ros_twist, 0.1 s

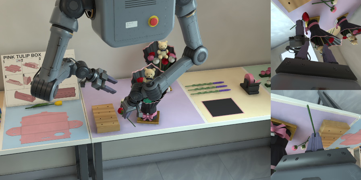R 152 -38 80, 43 13 -90, -22 98 4, 3. L 194 11 243, -2 -79 -62, 74 -43 52, 48. Base. Camera -1434 636 1227, 79 -36 -50, -41 -91 1

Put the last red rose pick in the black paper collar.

right_twist: {linear: {x: -0.080, y: -0.013, z: 0.227}, angular: {x: 0.27, y: -0.71, z: 0.84}}
right_gripper: {position: 0.000}
left_twist: {linear: {x: -0.094, y: -0.019, z: 0.096}, angular: {x: 0.26, y: -0.74, z: -0.96}}
left_gripper: {position: 0.048}
cmd_vel: {linear: {x: 0.000, y: 0.000}, angular: {z: 0.00}}
